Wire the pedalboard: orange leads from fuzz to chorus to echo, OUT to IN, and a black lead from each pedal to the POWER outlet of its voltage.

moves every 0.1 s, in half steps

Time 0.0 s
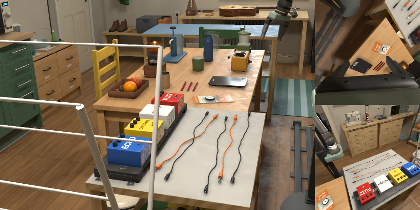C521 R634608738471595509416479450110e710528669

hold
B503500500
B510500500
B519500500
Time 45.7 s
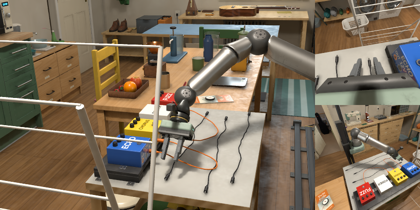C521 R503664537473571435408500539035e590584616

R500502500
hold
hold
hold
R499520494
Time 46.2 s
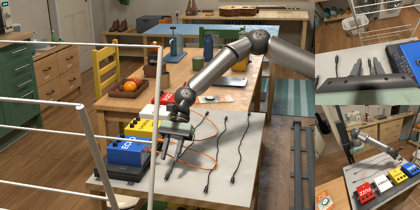C521 R502664537473571435408500539035e590584616

R496540491500498500500
R496550491
R497548493
R498542496
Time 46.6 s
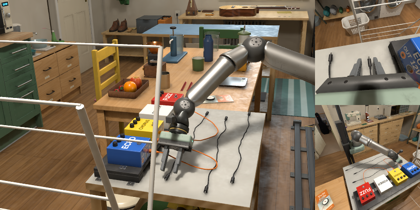C521 R502674535473571435408500538035e587591615

R500532500
R500518500
R500508500
hold
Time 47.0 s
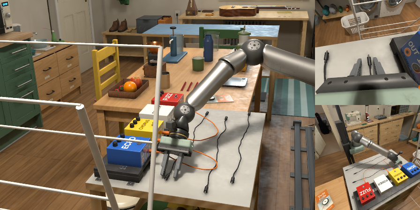C521 R502678535473571435408500538035e586594615

R500502500
R500502500500500500465
hold
hold
hold
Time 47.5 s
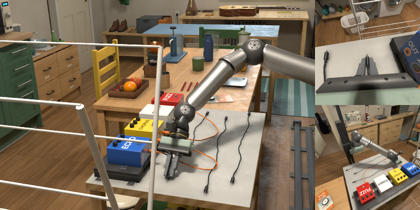C521 R502678535473571436408499538011e586593615

hold
hold
R498474499498508499500
R497444501498518499500
R495422504500528500500
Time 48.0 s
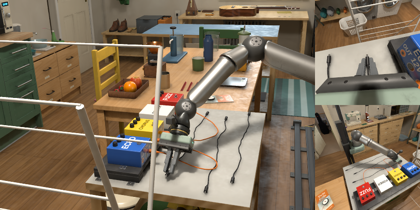C521 R501672535469571437410500544011e587588614

R494418506500536500500
R495440508501546498500
R497468512501552498500
R498488515502554501500
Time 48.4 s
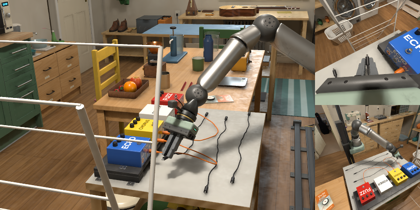C521 R500660537451572451430501571011e595567604

R496496518502556501500
R496498518500556500500
R498498518501556498500
R500498519503552499500
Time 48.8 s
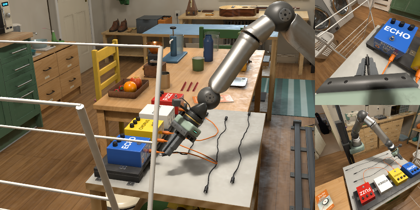C521 R500659541435572475466501594011e599555579

R499496516502548501500
R501500517502546501500
R500506514503544499500
R498510515501542498500
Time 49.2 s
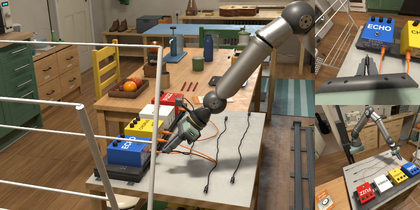C521 R500659545430571500500501600011e605553550

R489522514501540498500
R480532513503536499500
R480534506502526501500
R483528504502516501500
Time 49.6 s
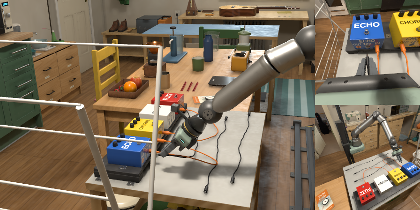C521 R497664548432571518527501596011e607568524

R490518505
hold
hold
hold
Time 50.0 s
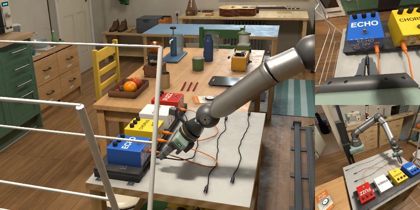C521 R495666548433571521529500596011e607572521

hold
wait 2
R482500506500502500500e492520490
R466500509e483534489
R467502508499500497500
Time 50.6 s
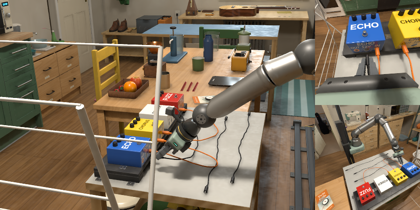C521 R493666549433571521530500595011e605576519

R475500510
R477500507
R478500505
R477498507
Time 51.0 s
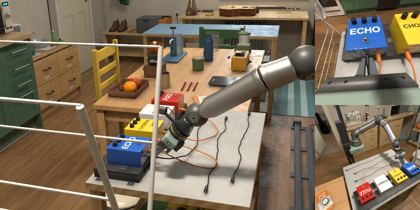C521 R487667551434573521530500595011e602579520

R476500509501500503500
R479500508
R482500506
hold
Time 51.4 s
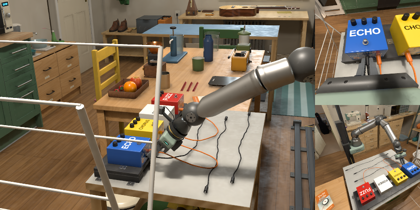C521 R486667551435573521530500595011e601581520

hold
R492500502
R499500502
R500500500
R502500501501500503512
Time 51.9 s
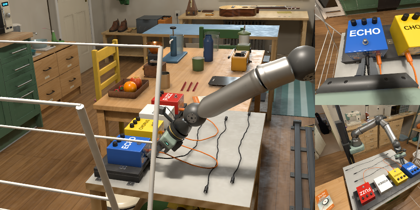C521 R486667551434572521530500595011e601580521

hold
hold
hold
hold
hold
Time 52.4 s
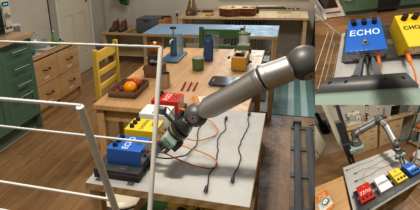C521 R486667551433572521530500595023e601579521

R513474498500506500500
R526452504500512500500
R541454537500522500500
R551472581499532497500
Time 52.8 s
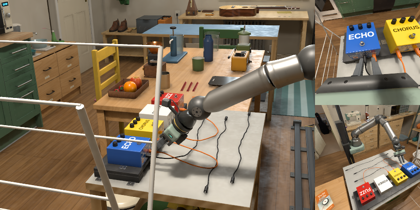C521 R491659555436572527539500592023e607578515

R557486606499536497500
R556496618500536500500
R554502621500538500500e493516496
R556500622500538500500e488522497
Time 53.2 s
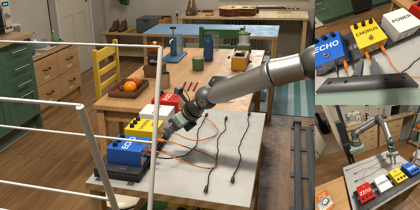C521 R504657580446572543563501578023e608578514

R557502620501538498500
R557500620501538498500
R556502618500536500500
R558502619500536500500
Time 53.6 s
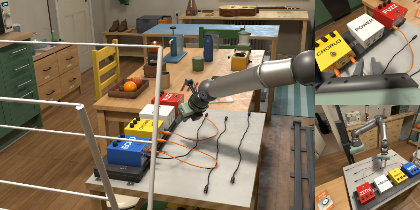C521 R516658606460573556582501557023e603582517

R557502620501538498500
R558500619501538498500e457534532
R558500619500538500500e456532541
R556502618500536500500e453534549
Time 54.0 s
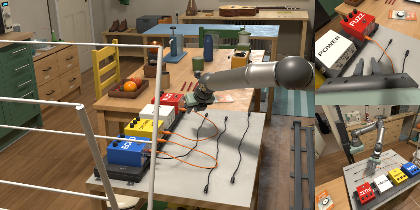C521 R529658633479573565595500531023e594588525

R557502616500536500500
R558500614500538500500
R556504610500540500500
R550510597500542500500
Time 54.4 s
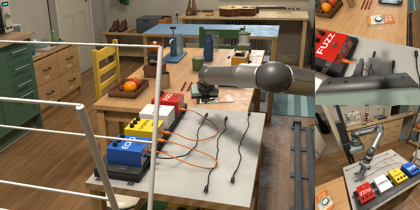C521 R542658658498573568600500502023e583596539

R535518562500540500500
R519526526500536500500
R509524508500528500500e485556517
R504516500500520500500
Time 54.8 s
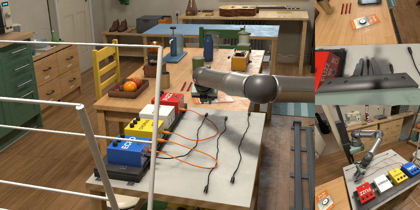C521 R547663667517573566597500475023e577608547

R503508499
hold
R500500500500500500500
hold
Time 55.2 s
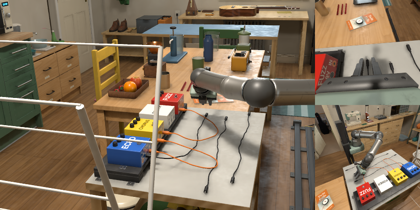C521 R548664667520573565596500471023e577610548

hold
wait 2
R499520506
R498540511
R500550512
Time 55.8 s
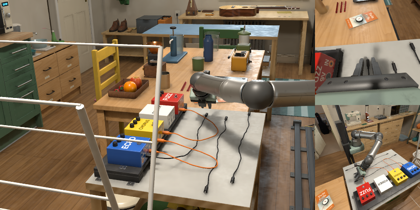C521 R548670668520573565596500471023e576613549

R501548510
R500542504
R500532500
R500518500
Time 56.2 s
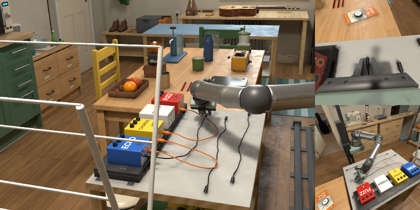C521 R548678669520573565596500471023e576617551

R500510500
hold
hold
R500500500500500500477
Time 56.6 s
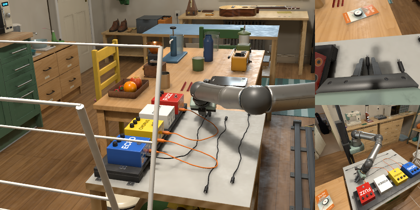C521 R548679669520573565596500471023e575618551

hold
hold
hold
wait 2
R499470502500492500500
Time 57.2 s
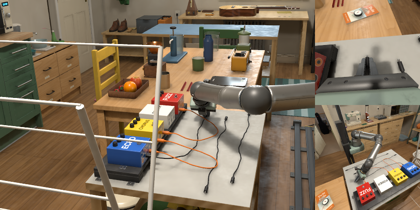C521 R548678669519573565596500472011e575618551

R496440500500480500500e508448484
R491420492500468500500e515418479
R486418482500458500500e527398472
R478440460500450500500
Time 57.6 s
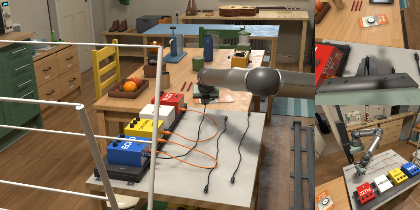C521 R545661666500573568600501499011e579601547

R468470442500446500500
R462490432500444500500
R463498430500444500500
R464500428498446499500
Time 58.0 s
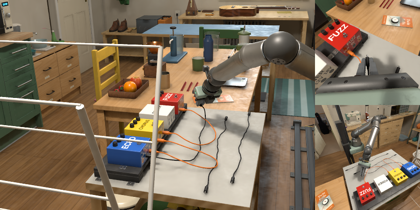C521 R537659651472573562592500540011e591574546

R467500432498448499500
R467498432500448500500
R466494429500446500500
R463494427500444500500e558440623
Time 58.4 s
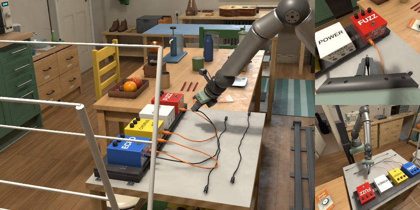C521 R530659636451573547569499573011e606549570

R463498427499444502500e544466607
R462512441497448501500
R464528463498454499500
R468538483498464499500
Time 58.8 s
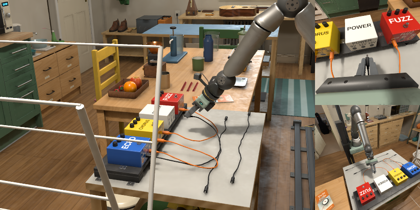C521 R523661625438573529541499591011e611546591

R474538496497476501500
R486530500497486501500
hold
hold
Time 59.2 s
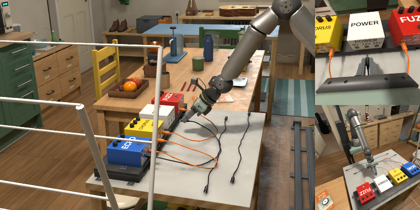C521 R519666625434573520529500596011e610550602

hold
hold
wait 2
R481504507499500497500
R467504512
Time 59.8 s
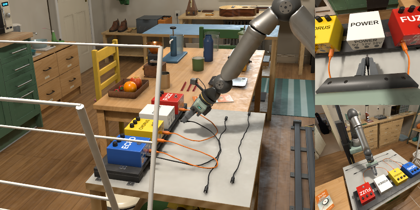C521 R519666625435573520530501596011e609551602

R467504512
R473500509
R477502507501500498500
R480502506
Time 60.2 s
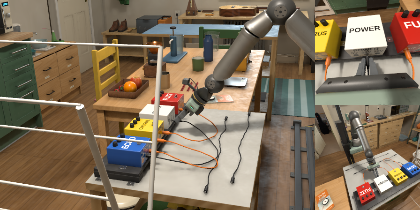C521 R512667627435574520529500596011e605554601

R479498508
R471498508
R476502509
hold
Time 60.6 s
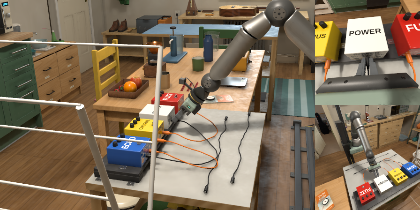C521 R509667628437575520529500596011e604555601

R487500506
hold
R488500504
R493500503
R499500502
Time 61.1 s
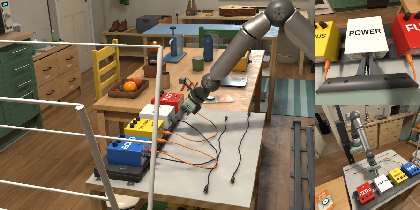C521 R509667628437575520529500596011e604555601

hold
R499500502501500503512
hold
hold
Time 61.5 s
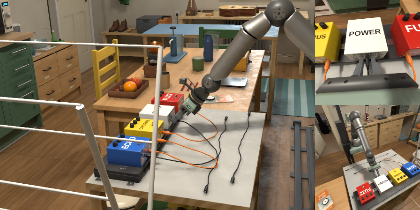C521 R509667628436574520529500596023e604555601

hold
hold
hold
R514476497500506500500
R530454497500514500500
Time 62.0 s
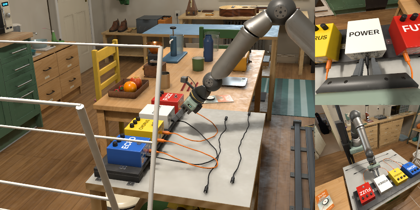C521 R510665628436574521531500595023e605554600

R550454510500528500500
R568470531499544497500
R579484540501552498500
R582494546500556500500
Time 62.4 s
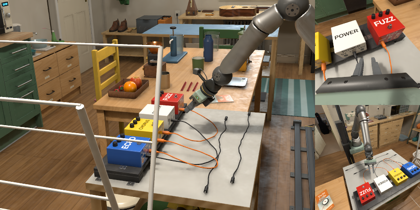C521 R526658634447574541561500579023e608547580

R586502551500560500500
R585502548501560498500
R585500546501558498500
R586498547503558499500
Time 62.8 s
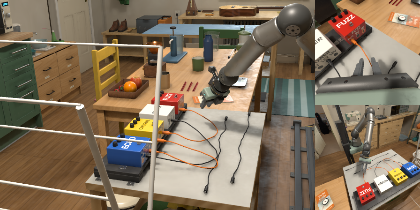C521 R545658645470575559589500545023e603554555

R587498545503558499500
R585500541501558498500
R577504539501556498500
R564510530501554498500
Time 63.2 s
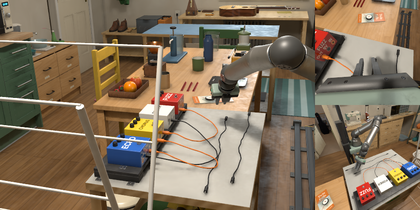C521 R561658653494575566600500509023e593575537

R543518518501548498500e459608475
R525526509501540498500e466596486
R512524503500530500500e476568497
R506518501500520500500e485542502
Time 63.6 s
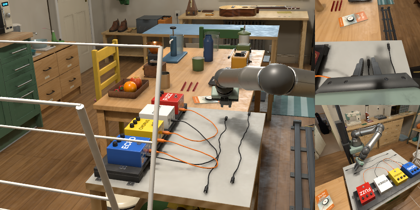C521 R568663655516575565597500476023e586595534

Re493522500
hold
R500500500500500500500
hold
hold
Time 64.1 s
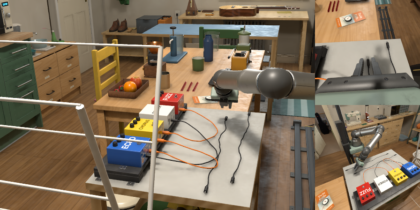C521 R568664655518575564597500474023e585598534

hold
hold
R501520506
R503540511
R503550511
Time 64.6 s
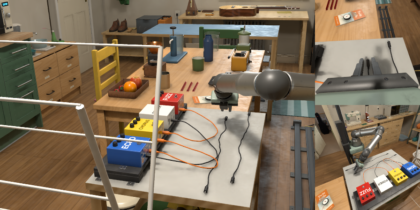C521 R568670657518575564597499474023e584600535

R502550508501500503500
R502544504
R502532501
R500518500
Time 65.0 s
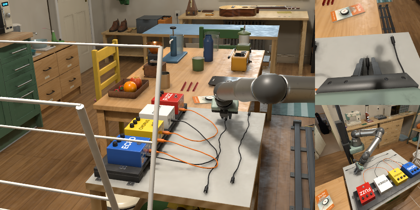C521 R569678657517574565597500474023e582604537

R500510500
hold
hold
R498500499500500500477
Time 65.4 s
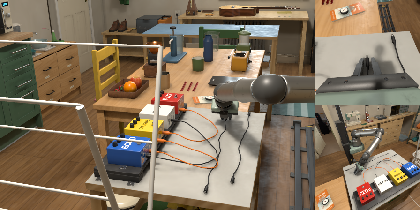C521 R569679657517575564597501474023e582604538

hold
hold
hold
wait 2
R499472502500490500500
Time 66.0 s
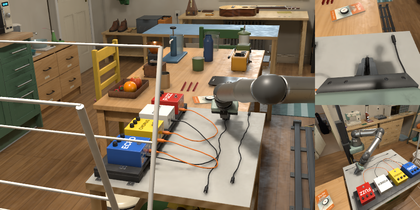C521 R569678657516575565597500475011e582604537

R497442501500480500500
R492422502500470500500
R481418504501462498500
R469442509500452500500
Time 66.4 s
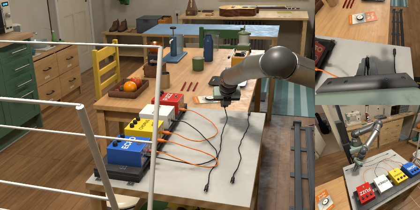C521 R565662658499574567600500501011e588584539

R456472510500446500500
R453490511500448500500
R455496507498450499500
R454496506500450500500
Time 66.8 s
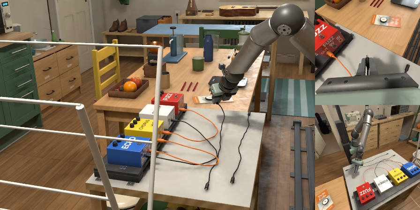C521 R556660660475575561592499539011e600555563

R451494507500450500500
R450494504499450502500e563458633
R450496504499448502500e556476622
R453500504497446501500e552490617
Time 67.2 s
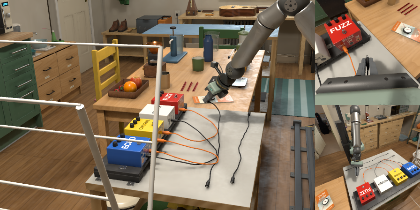C521 R545658661453574548571499571011e613545592

R455504505498448499500
R456512503498450499500
R457524504497454501500
R462536507497460501500
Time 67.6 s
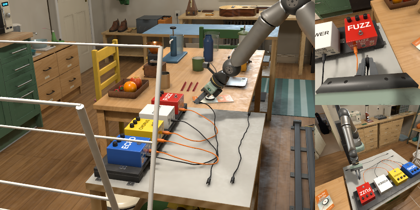C521 R536660662440574530544499590011e623548616

R472540506498472499500
R481536504498482499500
R490522501
hold
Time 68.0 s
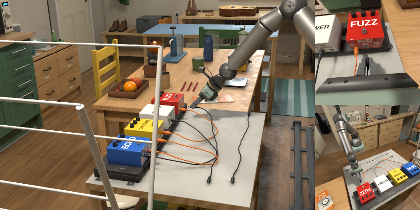C521 R531666663436574520530500595011e625556630

R501502498500500500500
hold
hold
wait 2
R483504504
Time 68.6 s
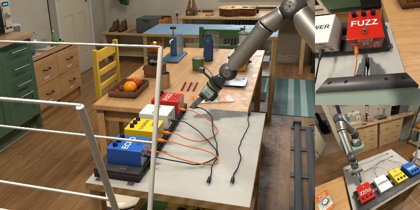C521 R531666663436574520530500595011e625556630

R466504509498498499500
R463504510
R473500509
R477500507
